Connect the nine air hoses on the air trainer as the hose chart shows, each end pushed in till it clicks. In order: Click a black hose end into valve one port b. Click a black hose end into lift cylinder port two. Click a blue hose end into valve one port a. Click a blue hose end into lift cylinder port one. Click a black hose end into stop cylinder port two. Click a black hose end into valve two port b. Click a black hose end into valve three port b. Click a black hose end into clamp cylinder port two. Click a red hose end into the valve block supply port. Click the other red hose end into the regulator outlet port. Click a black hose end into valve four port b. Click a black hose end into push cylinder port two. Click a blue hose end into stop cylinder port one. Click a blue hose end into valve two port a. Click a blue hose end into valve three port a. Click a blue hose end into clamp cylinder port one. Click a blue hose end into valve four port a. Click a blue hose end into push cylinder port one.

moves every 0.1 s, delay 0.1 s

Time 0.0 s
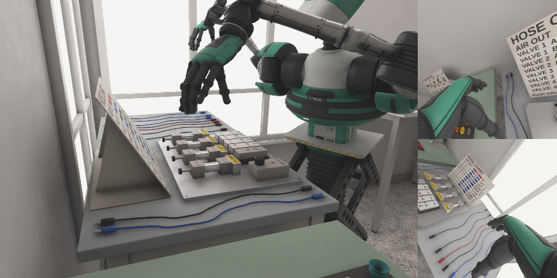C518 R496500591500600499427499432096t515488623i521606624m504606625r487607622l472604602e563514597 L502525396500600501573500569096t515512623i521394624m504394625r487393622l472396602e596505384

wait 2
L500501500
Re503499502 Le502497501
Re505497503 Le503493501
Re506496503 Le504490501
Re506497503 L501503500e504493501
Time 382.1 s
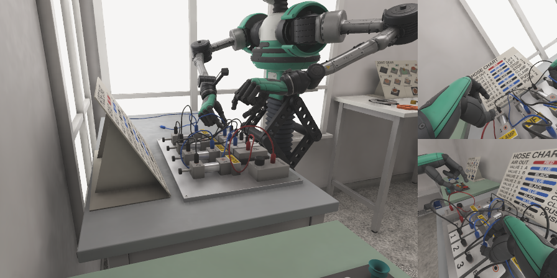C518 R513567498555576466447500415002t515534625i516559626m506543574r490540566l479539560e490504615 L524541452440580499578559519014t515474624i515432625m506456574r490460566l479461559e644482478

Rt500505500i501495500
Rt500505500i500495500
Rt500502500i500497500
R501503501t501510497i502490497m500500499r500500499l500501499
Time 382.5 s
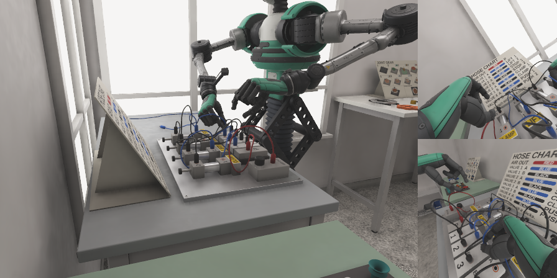C518 R512567498555576466447500415000t515537625i516555626m506543574r490540566l479539560e490504615 L524541452440580499578559519014t515474624i515432625m506456574r490460566l479461559e644482478

R501507502t501511497i502490497m500500497r500500497l500500498
R501509503l501500497
R501511503m500500497r500500497l501500497
R500513503i501490497m500500498r500501498
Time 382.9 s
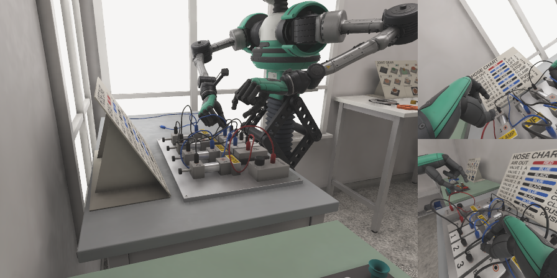C518 R513567498555576465447499415000t516538625i517554626m506543571r490540563l479539557e490505615 L524541452440580499578559519014t515474624i515432625m506456574r490460566l479461559e644482478

R500514503l500501499
R500515503
R500513502t500512497
hold
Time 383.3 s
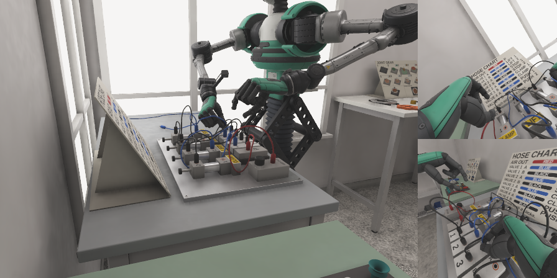C518 R512569498555575464447499415000t517538626i517553626m506543570r490541562l479540556e490506615 L524541452440580499578559519014t515474624i515432625m506456574r490460566l479461559e644482478

hold
hold
hold
R500506501t499510496i500492497r500500501l500500501
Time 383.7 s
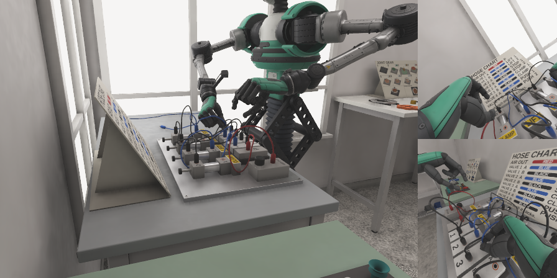C518 R512569499555575464447499415000t517538626i517553626m506543570r490541562l479540556e490506615 L524541452440580499578559519014t515474624i515432625m506456574r490460566l479461559e644482478

R500500501t499501498i499501499m500500502r500500502l500500502
R500499500t499492499i498513501m500500504l500499503
R499499501t499489499i498516500r500500502
R496494504t499488500i498518499r500500502
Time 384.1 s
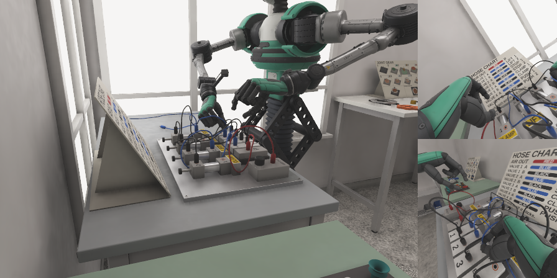C518 R512568498555576466447500415004t515532625i516560628m506543573r490541564l478539559e490505615 L524541452440580499578559519014t515474624i515432625m506456574r490460566l479461559e644482478

R490486507t500494500i499509497
R481478511i500504499r500499501
R473472515501500500500
R466468518503503504500
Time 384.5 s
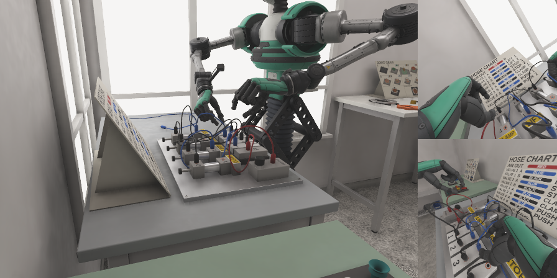C518 R505560503555576466447501415015t515526625i515569625m506543574r490540566l478539559e487499620 L524541452440580499578559519014t515474624i515432625m506456574r490460566l479461559e644482478

R462468520506506509500i500499500
R461473521511510514500
R462478521515513518500
R464483518517515521500
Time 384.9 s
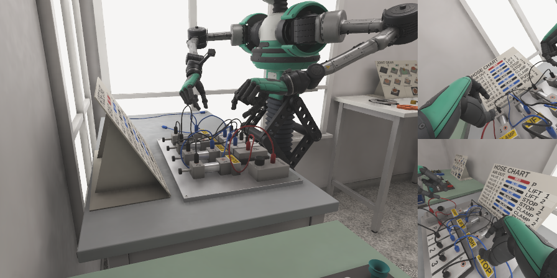C518 R489549511536589471436501423014t515526625i515568625m506543574r490540566l478539559e485484626 L524541452440580499578559519014t515474624i515432625m506456574r490460566l479461559e644482478

R466488517519515521500
R468491516521514520500
R470493516523512519500
R471496515525509518500
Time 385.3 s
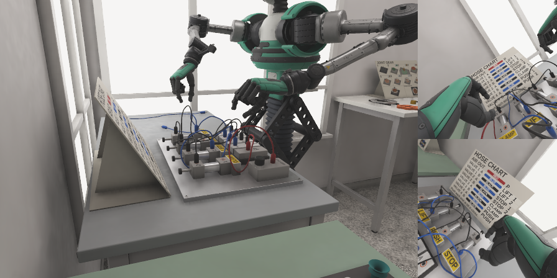C518 R474545519505600494422501438014t515526625i515568625m506543574r490540566l478539559e487472619 L524541452440580499578559519014t515474624i515432625m506456574r490460566l479461559e644482478

R473497515527506517500
R476498515528501515500
R480498514529495512500
R485499511526490509500e507505480
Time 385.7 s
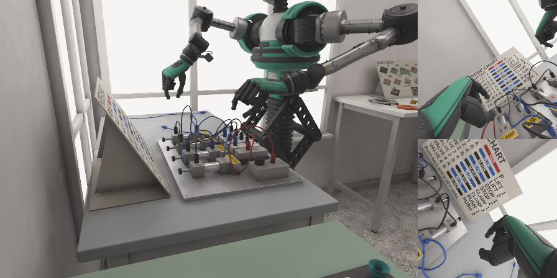C518 R463543527485593532420507440014t515526625i515568625m506543574r490540566l478539559e492467607 L524541452440580499578559519014t515474624i515432625m506456574r490460566l479461559e644482478

R490500508522486507500e502512489
R496501506516486504500e498514497
R499500503510489502500e498509499
R500499501505494501500
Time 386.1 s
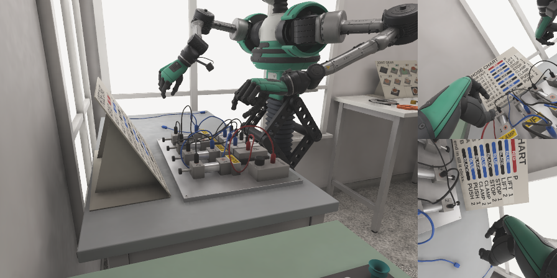C518 R460543530471582550431518430014t515526625i515568625m506543574r490540566l478539559e492471604 L524541452440580499578559519014t515474624i515432625m506456574r490460566l479461559e644482478

R500500500
hold
hold
hold
L500500501497503502500
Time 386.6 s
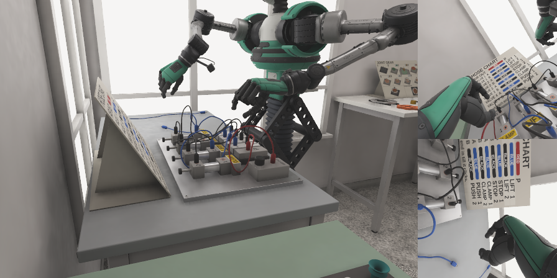C518 R460543530470581550432519429014t515526625i515568625m506543574r490540566l478539559e492472604 L524541452440580499578559519014t515474624i515432625m506456574r490460566l479461559e644482478

L500500501492508504500
L500500503487513506500
R500499501 L499500505484517508500
R500498501 L498500508481520509500
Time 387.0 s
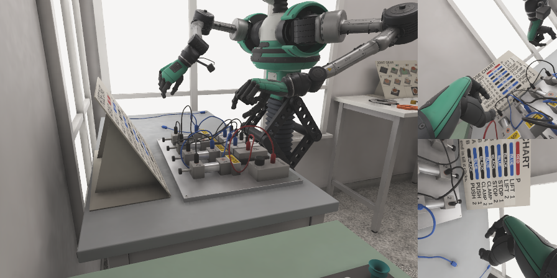C518 R460543530470581550432519429014t515526625i515568625m506543574r490540566l478539559e492471604 L524541453435576496576565500014t515474624i515432625m506456574r490460566l479461559e643482476

R499497501 L497500510480522509500
R499497501 L496500513480522508500
R499497502 L495500515480521508500
R500496502 L494500516479521507500
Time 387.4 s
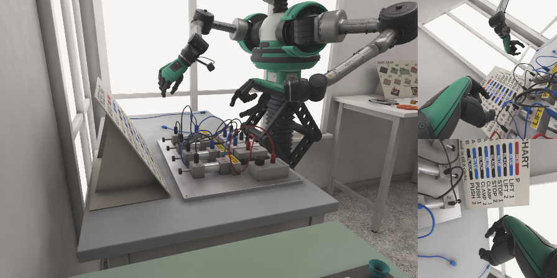C518 R460542531470581550432519429014t515526625i515568625m506543574r490540566l478539559e492471605 L522540457425566497561568459014t515474624i515432625m506456574r490460566l479461559e638482472

R500495502 L493500517479522507500
R500495502 L491500520479522507500
R499495503 L490499522479521506500
R499493503 L489500524479521505500e486504491
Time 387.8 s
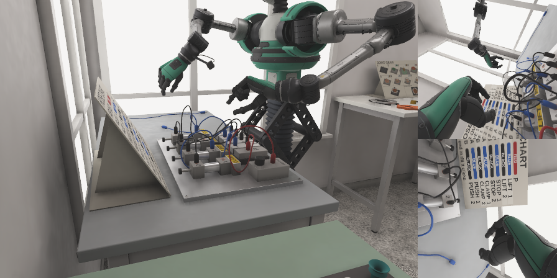C518 R459540531470581550432519429014t515526625i515568625m506543574r490540566l478539559e491470606 L519540465418557502536555425014t515474624i515432625m506456574r490460566l479461559e632482468

R499492504 L488500527479522505500
R499491504 L486500530479522505500
R498491505 L484500533479521504500
R498490505 L480501537479521503500
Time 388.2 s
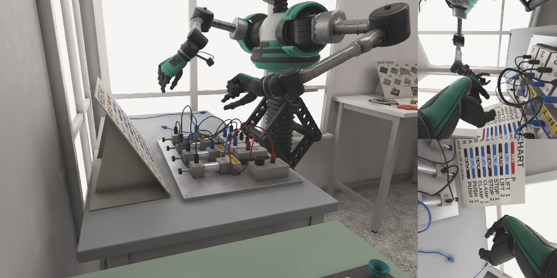C518 R459537533470581550432519429014t515526625i515568625m506543574r490540566l478539559e491468608 L514540477416553511506529405014t515474624i515432625m506456574r490460566l479461559e625483464

R498488506 L478501540479521503500
R498486506 L476502545480521502500
R498485507 L474502547481520501500
R498485507 L473504549484518500500
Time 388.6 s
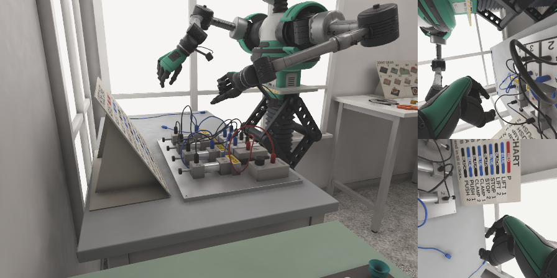C518 R458532535470581550432519429014t515526625i515568625m506543574r490540566l478539559e490465611 L504541495419554520476500403014t515474624i515432625m506456574r490460566l479461559e611485458

R497484507 L472504549486516499500
R497483507 L471506548489514498500e444507495
R498483508 L471506547491512497500e442503499
R498483509 L471508547493510497500
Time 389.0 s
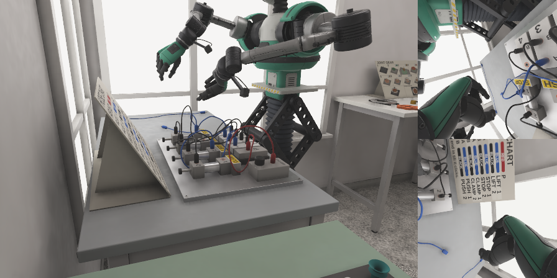C518 R457525538470581550433519429014t515526625i515568625m506543574r490540566l478539559e490461615 L492544515425560527455483413014t515474624i515432625m506456574r490460566l479461559e588488456

R497482508 L470509547495509496500
R497482508 L470510547497508496500
R497481508 L469511545499507496500
R498481509 L469514544501506496500
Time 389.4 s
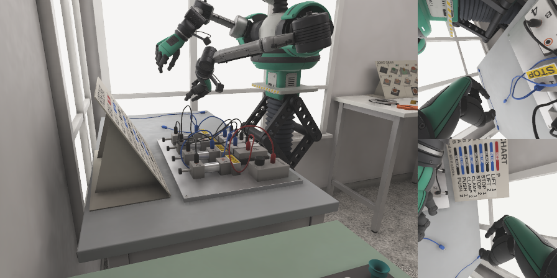C518 R456518542470581550433519429014t515526625i515568625m506543574r490540566l478539559e490458619 L480548534433566532443480421014t515474624i515432625m506456574r490460566l479461559e563490462

R497481509 L468516543502505496500
R497480508 L467518541504504496500
R497480509 L467521539505503495500e459518537
R498480509 L467525536506502495500e463522541
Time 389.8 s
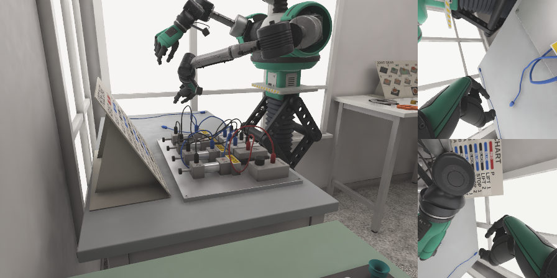C518 R455510545470581550433519429014t515526625i515568625m506543574r490540566l478539559e491455623 L466555552440569540436487425014t515474624i515432625m506456574r490460566l479461559e543497476

R498480509 L467529532507501496500e469526544
R498483508500501500500 L472532523507501497500
R498485506 L478532514506500498500
R499491503 L487526506504500499500
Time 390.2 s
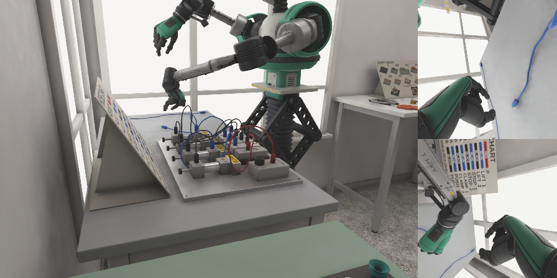C518 R454502549470581550432519429014t515526625i515568625m506543574r490540566l478539559e492452626 L454567565446569547433498426014t515474624i515432625m506456574r490460566l479461559e532508494

R500496501 L495518502
L498509499
R500499500 L500505499500499500500
hold
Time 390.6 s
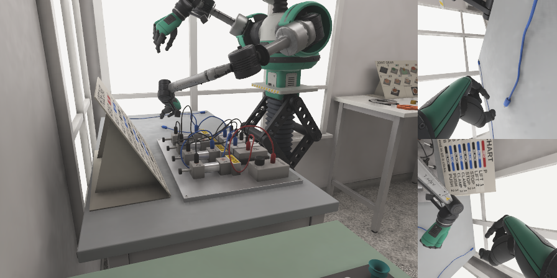C518 R454501549470581550432519429014t515526625i515568625m506543574r490540566l478539559e492451626 L451574566446568549433501426014t515474624i515432625m506456574r490460566l479461559e531511498

hold
hold
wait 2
L500504499
L499510497
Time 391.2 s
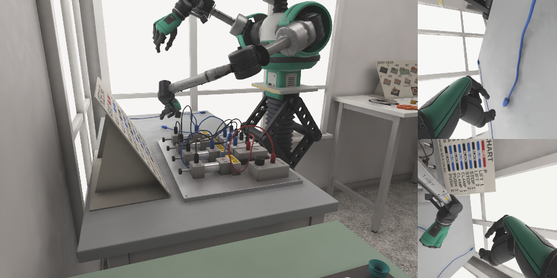C518 R453500549470581550432519429014t515526625i515568625m506543574r490540566l478539559e492451626 L451574566446568549433501425014t515474624i515432625m506456574r490460566l479461559e531511498

L499516497
L499519496
L500519497
L500516499
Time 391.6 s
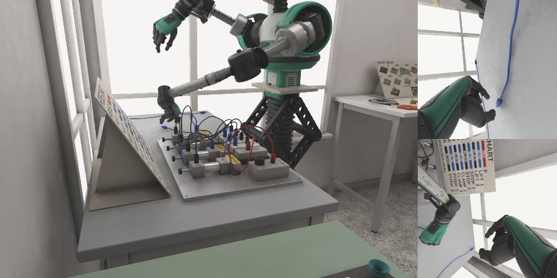C518 R453500549470581550432519429014t515526625i515568625m506543574r490540566l478539559e492451626 L451581564446568549433501425014t515474624i515432625m506456574r490460566l479461559e531515502

L501513500
L500510500
L500506499
Lt501499500
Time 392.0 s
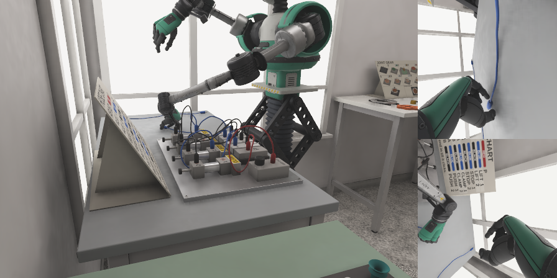C518 R454500549470581550432519429014t515526625i515568625m506543574r490540566l478539559e492451626 L451586564446568549433501425014t514474624i515432625m506456574r490460566l479461559e531517505

Lt501493499i501506499m500500499r500500499l500500499
Lt502487497i502512497m500500497r500500497l500500497
Lt502485496i502514496l501500497
L500504499i502512497m500500497r500500497
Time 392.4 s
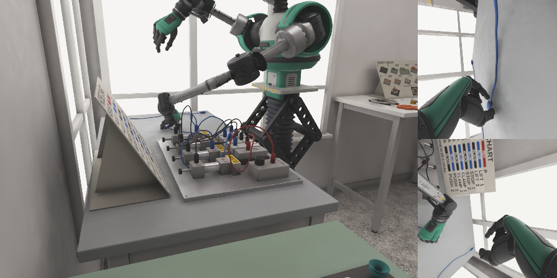C518 R454500549470581550432519429014t515526625i515568625m506543574r490540566l478539559e492451626 L451586564446568549433501425003t515465623i515437624m506456572r490460564l479461557e531517505

L500505499t501496499i501507499m500500497r500500497l501499498
L500506499m500500497l500500498
Lt501495499i501507498m500500497r500500497l500500498
Lt501494499i501508498m500500497r500500497l500500498
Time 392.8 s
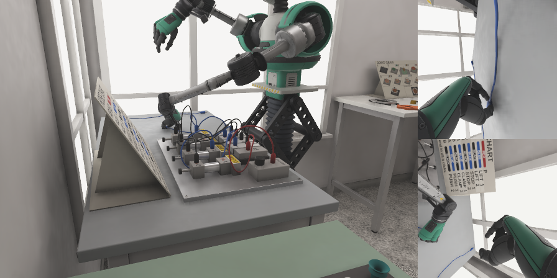C518 R454500549470581550432519429014t515526625i515568625m506543574r490540566l478539559e492451626 L451586564446568550433501425001t515464622i516439624m507456568r490460561l479460555e531517505

Lt501493498m500500497l500499498
Lm500500497r500499498l500499498
Li501509498l500499498
Lm500499498r500499499
